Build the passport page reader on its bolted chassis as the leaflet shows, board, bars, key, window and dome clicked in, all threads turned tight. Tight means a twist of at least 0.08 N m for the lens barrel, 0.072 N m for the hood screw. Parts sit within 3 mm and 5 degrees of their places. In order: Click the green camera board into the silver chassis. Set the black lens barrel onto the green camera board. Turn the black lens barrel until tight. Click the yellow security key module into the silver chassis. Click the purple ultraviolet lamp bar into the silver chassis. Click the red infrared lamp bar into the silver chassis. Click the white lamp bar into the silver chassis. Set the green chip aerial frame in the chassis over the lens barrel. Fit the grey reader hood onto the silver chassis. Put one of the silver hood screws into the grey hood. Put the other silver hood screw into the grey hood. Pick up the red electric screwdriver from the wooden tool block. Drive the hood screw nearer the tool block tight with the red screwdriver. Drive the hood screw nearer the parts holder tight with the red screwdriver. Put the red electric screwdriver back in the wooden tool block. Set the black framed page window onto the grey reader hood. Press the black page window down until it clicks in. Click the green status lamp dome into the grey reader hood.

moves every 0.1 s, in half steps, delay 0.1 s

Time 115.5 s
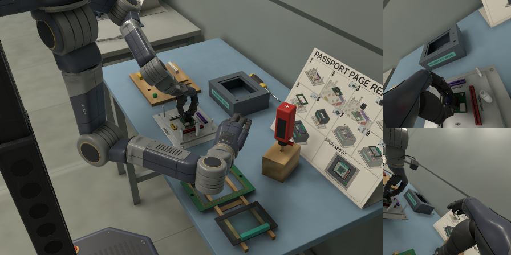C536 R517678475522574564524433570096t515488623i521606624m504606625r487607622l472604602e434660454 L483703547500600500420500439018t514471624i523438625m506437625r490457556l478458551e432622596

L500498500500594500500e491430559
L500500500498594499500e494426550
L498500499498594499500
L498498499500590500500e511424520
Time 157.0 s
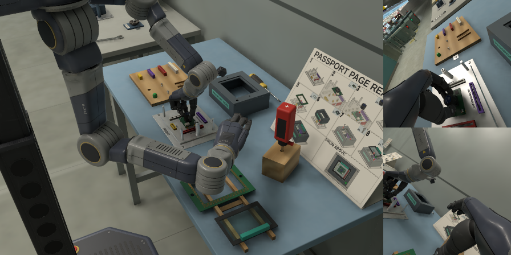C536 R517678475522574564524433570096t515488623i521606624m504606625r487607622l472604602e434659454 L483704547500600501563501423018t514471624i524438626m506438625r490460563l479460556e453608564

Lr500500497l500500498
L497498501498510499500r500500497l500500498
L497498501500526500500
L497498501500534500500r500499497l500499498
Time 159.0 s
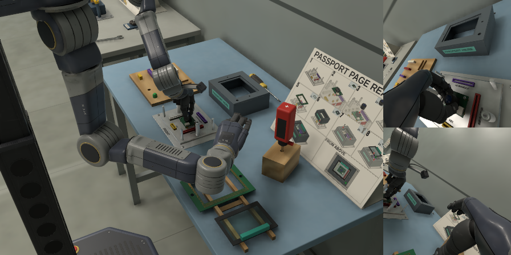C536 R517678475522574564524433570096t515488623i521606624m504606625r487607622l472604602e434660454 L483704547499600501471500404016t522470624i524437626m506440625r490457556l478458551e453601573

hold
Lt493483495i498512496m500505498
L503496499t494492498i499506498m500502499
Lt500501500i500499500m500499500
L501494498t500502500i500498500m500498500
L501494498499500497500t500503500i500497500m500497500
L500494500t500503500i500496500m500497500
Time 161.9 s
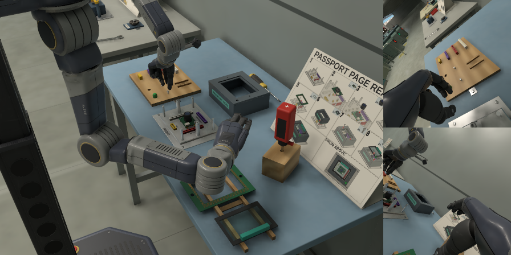C536 R517678475522574564524433570096t515488623i521606624m504606625r487607622l472604602e434660454 L463689579501600500557500418024t515472625i523433625m506434625r490460566l479461559e437594604

L453502572499442502500e440514555
L452502571499442502500e438510552
L453504572500442500500e439506546
L454504571501442498500e439502541
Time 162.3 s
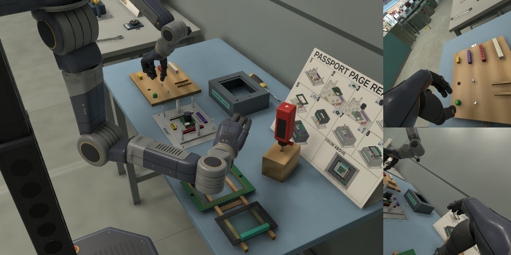C536 R517678475522574564524433570096t515488623i521606624m504606625r487607622l472604602e434660454 L453690595500600500587500450025t515473624i523433625m506433625r490460566l479461559e424596616

L453502570500442500500
L452502571500442500500
L453502572500442500500
L454504571500442500500
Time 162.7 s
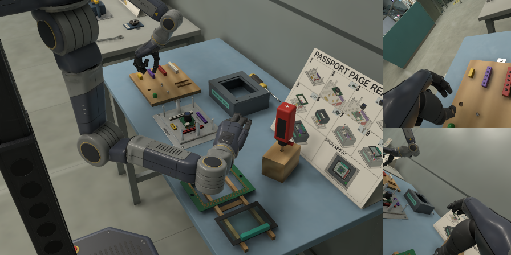C536 R517678475522574564524433570096t515488623i521606624m504606625r487607622l472604602e434660454 L443691610501600500600499493025t515473624i523433625m506433625r490460566l479461559e409596623

L453506570500442500500
L453512570500442500500
L462524557500452500500
L476540533500472500500
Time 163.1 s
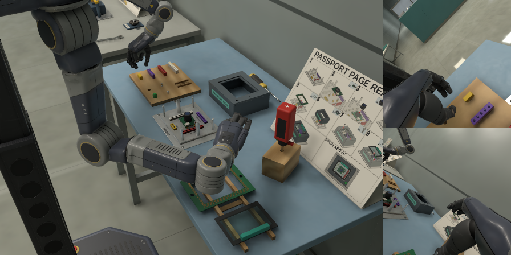C536 R516678475522574564524433570096t515488623i521606624m504606625r487607622l472604602e434660454 L433693626500600500593500536025t515473624i523433625m506433625r490460566l479461559e398600626

L490538513500488500500
L496518502
hold
hold
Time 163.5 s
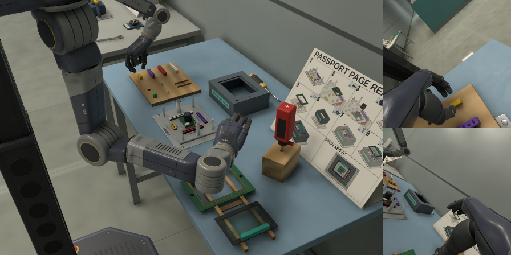C536 R517678476522574564524433570096t515488623i521606624m504606625r487607622l472604602e434660454 L431699629500600500590500544025t515473624i523433625m506433625r490460566l479461559e398603625

hold
L498500499
L498504499
L501518498
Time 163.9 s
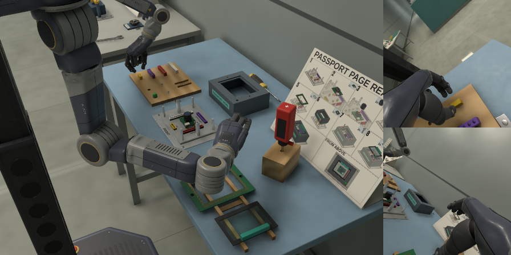C536 R516678475522574564524433570096t515488623i521606624m504606625r487607622l472604602e434660454 L431700629500600500590500544025t515473624i523433625m506433625r490460566l479461559e398603625

L501534498
L501538498
L498532499
L498518499
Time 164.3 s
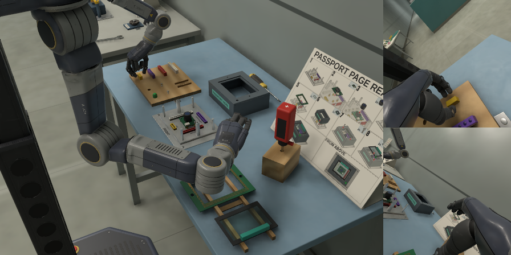C536 R517678475522574564524433570096t515488623i521606624m504606625r487607622l472604602e434660454 L432707629500600500590500544025t515473624i523433625m506433625r490460566l479461559e401609623

hold
hold
L498498499500498500500
L498498499
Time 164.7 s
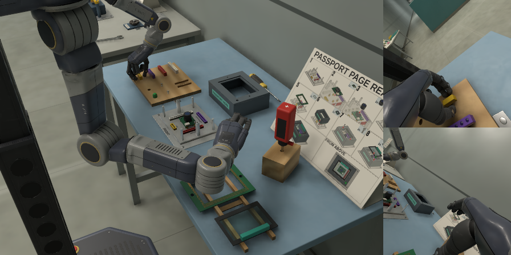C536 R516678475522574564524433570096t515488623i521606624m504606625r487607622l472604602e434660454 L431708629500600500590500544025t515473624i523433625m506433625r490460566l479461559e401609623

Lt500496500i500504500m500504500
Lt500495500m500505500
Lt500495500i500505500m500505500
Lt500496500i500505500m500505500
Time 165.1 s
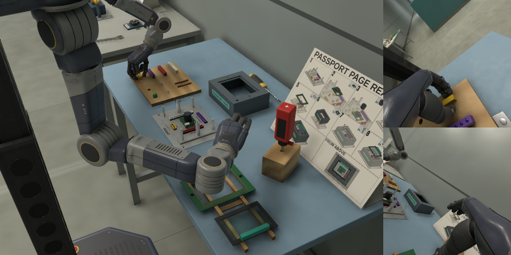C536 R517678476522574564524433570096t515488623i521606624m504606625r487607622l472604602e434660454 L431708629500600500590500544017t515469624i523437625m506438625r490460566l479461559e401609623

Lt500496500i500505500m500505500
Lt500496500i500505500m500505500
Lt500501500i500505500m500506500
Lt500494498i500503499m500503498
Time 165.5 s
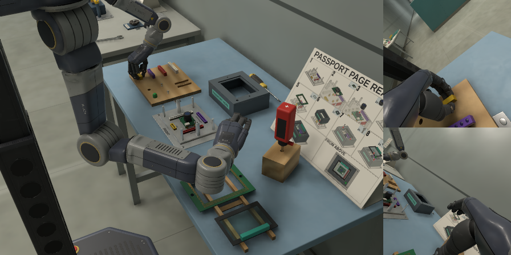C536 R516678475522574564524433570096t515488623i521606624m504606625r487607622l472604602e434660454 L431708629500600500590500544009t515466625i524442626m506442626r490460566l479461559e401609623

Lt502480493i498507497m499508495r500500498l500500498
Lt504468486i497512494m499513492r500500497l501500497
L498498499t504467485i497515494m499515492r500500497
L498488499i497516493m498516491r500500497l501499497
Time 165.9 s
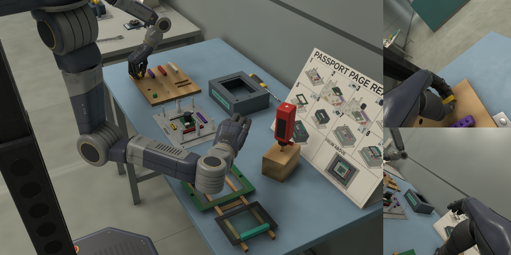C536 R517678476522574564524433570096t515488623i521606624m504606625r487607622l472604602e434660454 L431708629500600500590500544006t515464624i523442625m507443625r490460564l479461557e401609623

L500476496r500500497
L507454481i498516493r500500497l500500498
L514440460i499517493m504514493r500500497l500500498
L525452433
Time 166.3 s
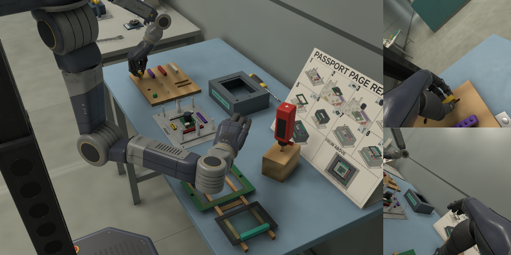C536 R516678476522574564524433570096t515488623i521606624m504606625r487607622l472604602e434660454 L433701626500600500590500544005t515464624i523442625m501445624r490460560l479460554e399603625

L536474410t503468484r500499497l500499498
L543486398
L543488398
L542488400500500500500t502469485r500499499l500499499
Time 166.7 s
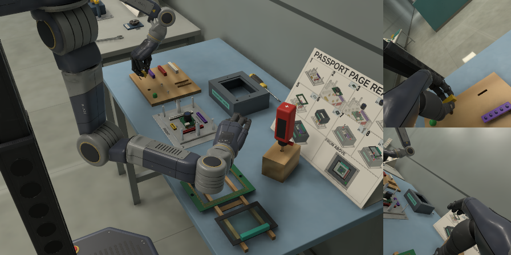C536 R516678475522574564524433570096t515488623i521606624m504606625r487607622l472604602e434660454 L441695607500600500590500544006t516464624i523442625m503444625r490459557l479459552e406603623

L542488400e546518476
L540488399e551518472
L540488399r499498499
L542486400
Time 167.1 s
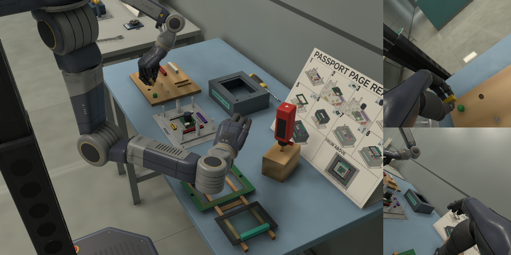C536 R517678475522574564524433570096t515488623i521606624m504606625r487607622l472604602e434660454 L451693585500600500590500544006t515464624i523442625m503444625r490458556l478458551e417605617

L542488400
L540488399
L540488399t501469485i497517492
L541490401
